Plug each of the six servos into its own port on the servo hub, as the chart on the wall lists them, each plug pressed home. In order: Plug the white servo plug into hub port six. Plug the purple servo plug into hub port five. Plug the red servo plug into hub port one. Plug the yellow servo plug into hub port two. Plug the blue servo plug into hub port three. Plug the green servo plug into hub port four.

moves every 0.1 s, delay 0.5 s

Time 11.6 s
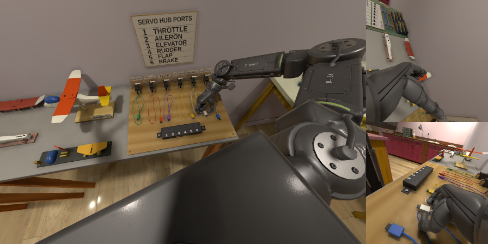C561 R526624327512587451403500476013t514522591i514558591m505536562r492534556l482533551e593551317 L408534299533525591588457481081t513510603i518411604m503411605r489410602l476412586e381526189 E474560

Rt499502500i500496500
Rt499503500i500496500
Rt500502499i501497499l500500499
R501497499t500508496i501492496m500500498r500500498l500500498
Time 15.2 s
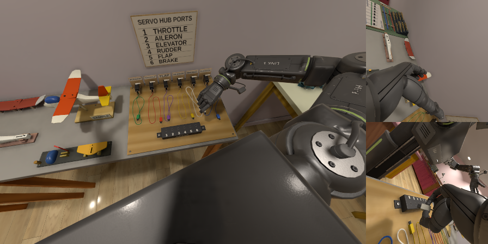C561 R518606318456589486451463421003t514527590i516548591m505538553r491536547l482535543e605552305 L408534299533525591588457481081t513510603i518411604m503411605r489410602l476412586e381526189 E474560

R495511488512486519500
R497511490512486519500
R498510492512487519500e494502507
R499509494512487519500
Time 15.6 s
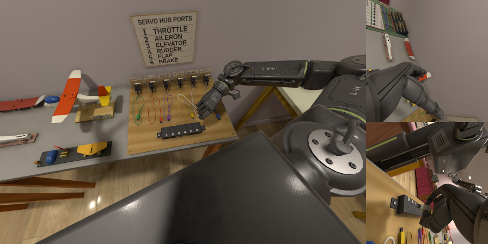C561 R515607313439579489471465411003t514527590i516548591m505538552r491536547l482535543e605553305 L408534299533525591588457481081t513510603i518411604m503411605r489410602l476412586e381526189 E474560

R499507496511487519500
R499505497509489516500
R500504498507492512500
R500502498504495507500
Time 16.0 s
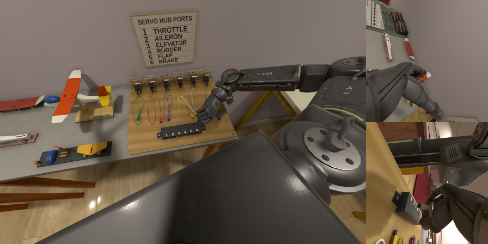C561 R513610309426566487493473404003t514527590i516548591m505538552r491536547l482535543e604555306 L408534299533525591588457481081t513510603i518411604m503411605r489410602l476412586e381526189 E474560

hold
hold
hold
hold
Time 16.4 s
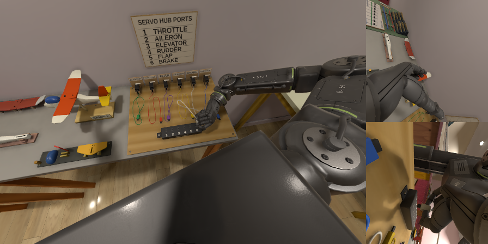C561 R512612308415550483511485402003t514527590i516548591m505538552r491536547l482535543e602556308 L408534299532525591588457481081t513510603i518411604m503411605r489410602l476412586e381526189 E474560

hold
hold
hold
hold
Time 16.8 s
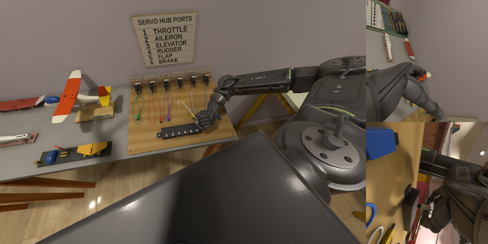C561 R512613307413546481516490402003t514527590i516548591m505538552r491536547l482535543e601557309 L408534299533525591588457481081t513510603i518411604m503411605r489410602l476412586e381526189 E474560

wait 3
R499500499499500501500
R498501499497500502500
R498503498
R499504499
R500504499
R501504499
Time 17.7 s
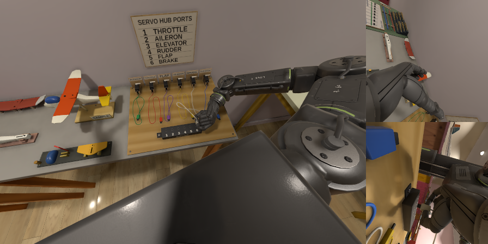C561 R512613307413546481516490402003t514527590i516548591m505538552r491536547l482535543e601557309 L408534299533525591588457481081t513510603i518411604m503411605r489410602l476412586e381526189 E474560

hold
hold
hold
Rt501508497i501493496
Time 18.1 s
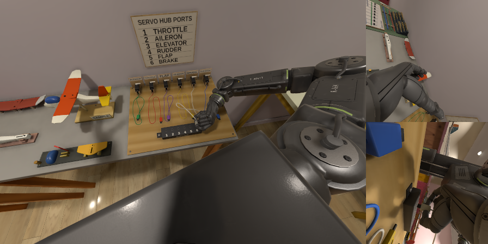C561 R511614307412544480516487402003t514527590i516548591m505538552r491536547l482535543e600557310 L408534299533525591588457481081t513510603i518411604m503411605r489410602l476412586e381526189 E474560

Rt501510496i501491495
Rt501511495i501490494
R500500499500500498500t503516491i502485490m500500501
R500501500500502495500t503514493i502487492
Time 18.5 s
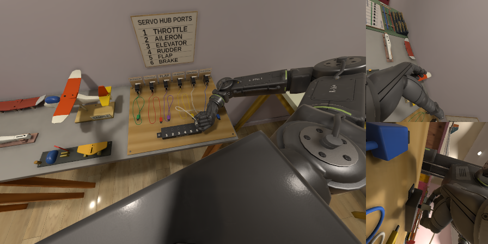C561 R512615307412544480516487402003t513527590i516548591m505538552r491536547l482535543e600558310 L408534299533525591588457481081t513510603i518411604m503411605r489410602l476412586e381526189 E474560

R499502500500503492500t502509496i502491495m500501500
R500503500500503490500
R500504500500503491500t502512494i501489493
R500505501500502493500t503514493i500487492
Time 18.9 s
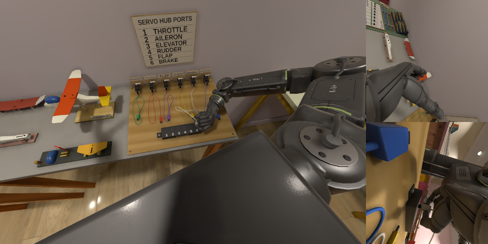C561 R512615307412544480516487402003t513528590i516548591m505538552r491536547l482535543e600558310 L408534299533525591588457481081t513510603i518411604m503411605r489410602l476412586e381526189 E474560

R501506501t505515492i500486490
R501506500t506517490i500484488m500499500
R501505499t507519489i503481486
R501506499t507520488i505481485
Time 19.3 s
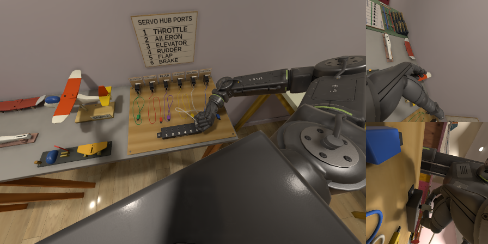C561 R511615307415550481513486402003t512528590i518548592m505538553r491536547l482535543e600557310 L408534299533525591588457481081t513510603i518411604m503411605r489410602l476412586e381526189 E474560

hold
hold
hold
hold
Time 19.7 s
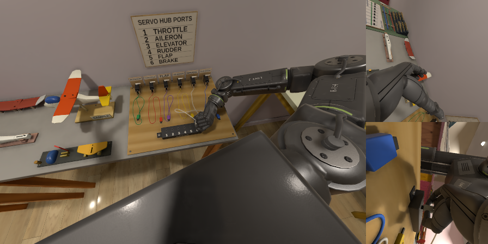C561 R511617308418555483511485402002t510528589i515548591m505538552r491536547l482535543e600557311 L408534299533525591588457481081t513510603i518411604m503411605r489410602l476412586e381526189 E474560

R501501499t504510495i502489494
R501500499t501500500i500499500
R501499500t500499500i499501500
R501498500t500498500
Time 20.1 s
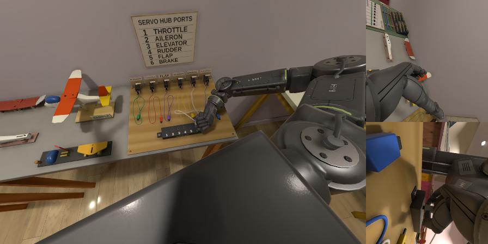C561 R512618308418555483510485402001t509529589i515548591m505538552r491536547l482535543e600557311 L408534299533525591588457481081t513510603i518411604m503411605r489410602l476412586e381526190 E474560

R500497500501499501500t500498500i499502499
R500495499501499502500t500497500i499502499
R500493499502498503500t502491501i499510499m500499504r500500501l500499503
R501492499502497503500t503493501i499508500m500500505r500498505
R501491499502496504500t504496501m500500506r500499504l501498505
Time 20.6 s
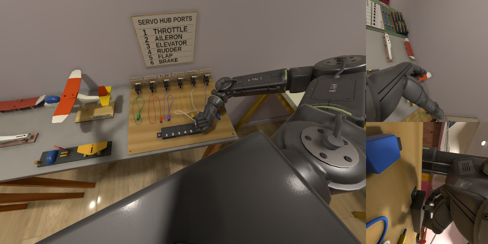C561 R512618307418555483510485402003t509528589i516549592m505538552r491536547l482535543e600557311 L408534299533525591588457481081t513510603i518411604m503411605r489410602l476412586e381526189 E474560

R501491499502496504500m500500505
R500491499m500500504r500500502l500500502
R500492499501498503500t501500500m500500503l500500501
Rr500500502l500500502
